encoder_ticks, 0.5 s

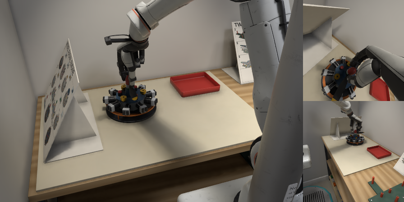R joints -17 19 100 -25 30 17, 701 182 150, -1 -1 -100, 100 8 -1, 38, tips 21 37 177, 34 96 178, 9 96 177, -14 57 94, -30 55 85. Torso joints 508. Base. Camera -248 370 628, 82 -24 -52, -29 -96 -2
1860,2270,3181,1769,2391,2238,38,21,37,177,34,96,178,9,96,177,-14,57,94,-30,55,85,508,0,0,2048

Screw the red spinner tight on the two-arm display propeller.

1916,2278,3168,2144,2391,1685,38,21,37,177,33,96,178,9,96,177,-14,57,94,-31,56,84,508,0,0,2048
